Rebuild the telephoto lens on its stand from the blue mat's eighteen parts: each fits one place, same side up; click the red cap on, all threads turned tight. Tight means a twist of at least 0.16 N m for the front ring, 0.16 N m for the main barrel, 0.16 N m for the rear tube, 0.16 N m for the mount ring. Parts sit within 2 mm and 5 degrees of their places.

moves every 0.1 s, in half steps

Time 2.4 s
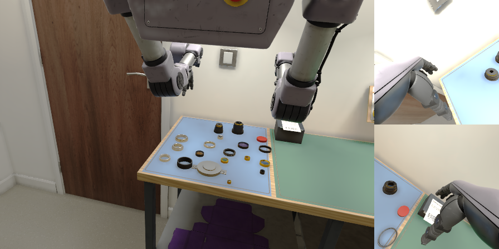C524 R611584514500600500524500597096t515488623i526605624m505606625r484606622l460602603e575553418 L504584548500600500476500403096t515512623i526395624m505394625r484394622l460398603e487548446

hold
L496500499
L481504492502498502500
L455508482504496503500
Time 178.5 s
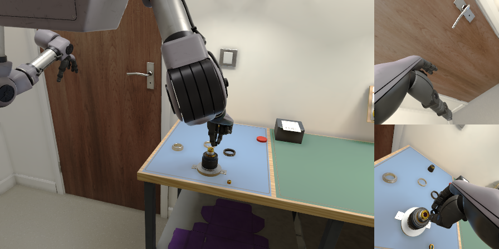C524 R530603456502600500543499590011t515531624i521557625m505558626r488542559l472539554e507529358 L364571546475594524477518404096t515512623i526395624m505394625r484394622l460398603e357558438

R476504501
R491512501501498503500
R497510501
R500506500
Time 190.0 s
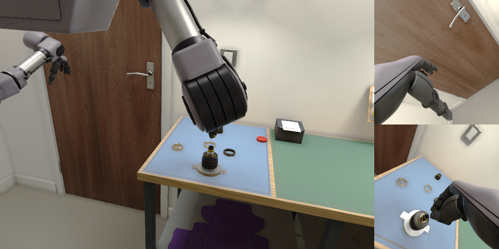C524 R527595456501600500525500597003t515536625i521550625m505558626r488542559l472539554e514531353 L361571533475594523478518404096t515512623i526395624m505394625r484394622l460398603e355558425

R500502506
R496508516
R490530531
R484554545
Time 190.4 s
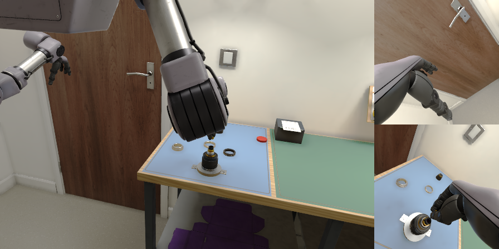C524 R526600461501600500525500597003t515536625i521550625m505558626r488542559l472539554e508538357 L361571533475594523478518404096t515512623i526395624m505394625r484394622l460398603e355558425

R479574560
R476584568501498503500
R476578562
R482570551
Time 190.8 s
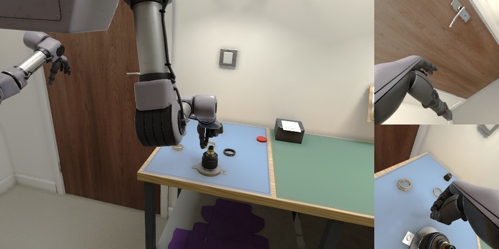C524 R521618475500600500524500597003t515536625i521550625m505558626r488542559l472539554e489553375 L361571533475594524478518404096t515512623i526395624m505394625r484394622l460398603e355558425

R487558538
R492548527
R495538513
R498530506
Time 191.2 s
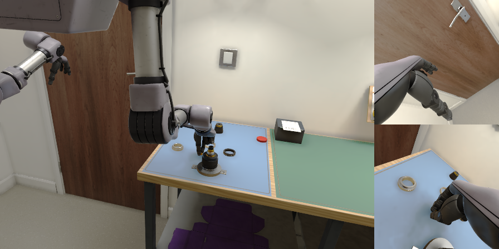C524 R519628480500600500524500597003t515536625i521550625m505558626r488542559l472539554e484557385 L361571533475594524478518404096t515512623i526395624m505394625r484394622l460398603e355558425

R499520502
R500512500
R501506498
hold
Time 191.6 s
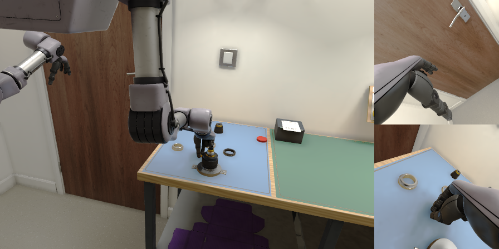C524 R519630480500600500524500597003t515536625i521550625m505557626r488542559l472539554e484557386 L361571533475594523478518404096t515512623i526395624m505394625r484394622l460398603e355558425

hold
Rt500505499m500495498
R500502500500502500500t500502500m500498500
Rt500499500i500501500m500501500
R501502498500502500500
R501500498i500502500m500501499
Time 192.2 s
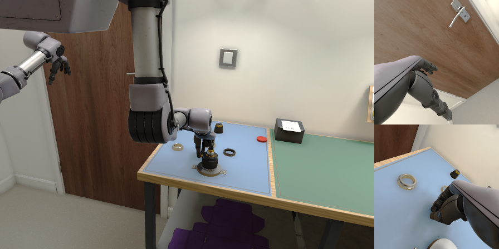C524 R520630480500600500525500597004t515535625i521550625m505559626r488542559l472539554e483557386 L361571533475594523478518404096t515512623i526395624m505394625r484394622l460398603e355558425

R498498499t500498500m500501500
R500490500t500496500i500504500m500503500
R500480500t500494499i501509500m500506499r500499502l500499502
R503466499t500493499i501514500m500508499r500499504l500499504
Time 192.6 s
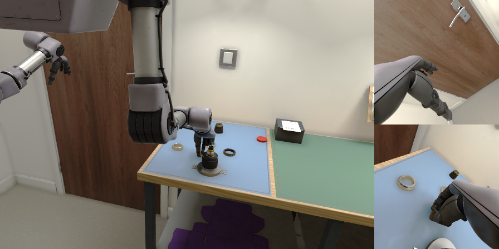C524 R520628480500600500526500597012t515531625i521555625m505562626r488542559l473539554e483557385 L361571533475594523478518404096t515512623i526395624m505394625r484394622l460398603e355558425

R504460500500498500500t500491500i501514501m500509500r500499505l500499504
R506474500t500490500i501513500m500510500r500499504l500499503
R506496500t500491500i501510500m500508500r500499503l500499502
R502504501t500495500
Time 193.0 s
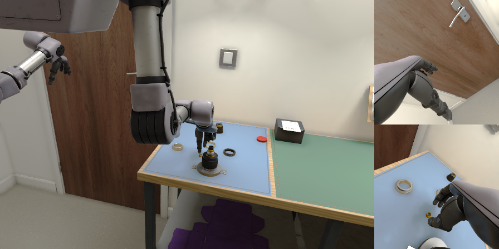C524 R521623480500600500525500597037t515521624i523572625m505574625r489540565l473538558e485557383 L361571533475594523478518404096t515512623i526395624m505394625r484394622l460398603e355558425

R500504500m500501500r500500501l500500501
hold
R500502500
hold
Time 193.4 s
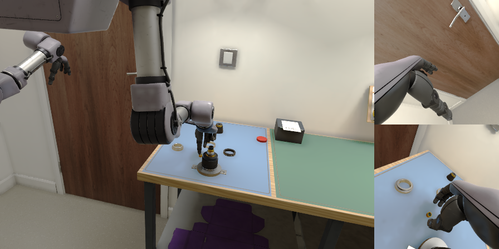C524 R521623480500600500525500597042t515518625i523575625m505575625r489540566l473537559e485557384 L361571533475594523478518404096t515512623i526395624m505394625r484394622l460398603e355558425

hold
R497508501t500503500i500499500m500498500
R497516501t500506500i500495500m500495500
R498520499t500506500m500495500
